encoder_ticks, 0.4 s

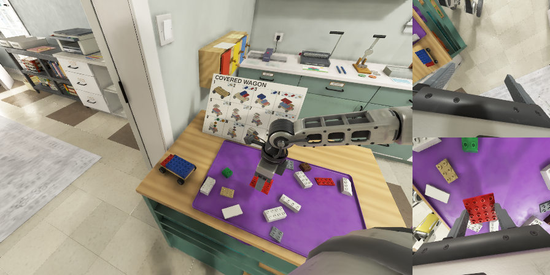R joints 76 78 -105 120 -108 67 14, 322 -334 85, 0 0 -100, 53 -85 0, 56. L joints 132 64 -102 109 -64 108 -132, 359 291 422, 0 0 -100, 0 100 0, 110. Torso joints 461. Base. Head -24 42. Camera 116 -34 561, 68 -30 -67, -41 -91 0
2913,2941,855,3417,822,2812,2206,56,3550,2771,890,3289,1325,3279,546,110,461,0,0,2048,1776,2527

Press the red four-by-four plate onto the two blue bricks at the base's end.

2962,2724,859,3314,871,2849,2306,46,3550,2771,890,3289,1326,3279,546,110,461,0,0,2048,1776,2527
